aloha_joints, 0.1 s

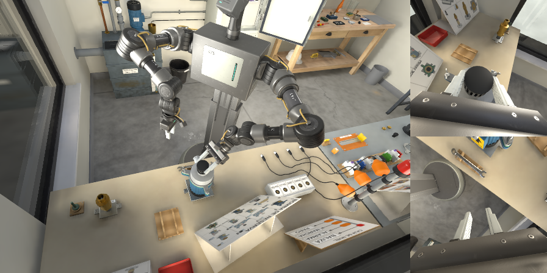R joints 107 9 -118 108 -61 9 -88, 471 -82 238, 0 0 -100, 100 9 0, 32. L joints 94 40 -123 126 -20 -49 -61, 544 154 230, 66 -35 -66, -46 -89 0, 58. Torso joints 865. Base. Camera 1053 344 1082, -60 -24 -76, -48 87 11
[1.636, 0.702, -2.149, 2.193, -0.349, -0.849, -1.065, 0.52, 1.874, 0.150, -2.059, 1.881, -1.067, 0.153, -1.533, 0.29, 0.865, 0.000, 0.000, 0.000]

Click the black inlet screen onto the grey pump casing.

[1.549, 0.758, -2.125, 2.208, -0.176, -0.895, -1.268, 0.43, 1.874, 0.150, -2.058, 1.883, -1.067, 0.152, -1.531, 0.29, 0.865, 0.000, 0.000, 0.000]
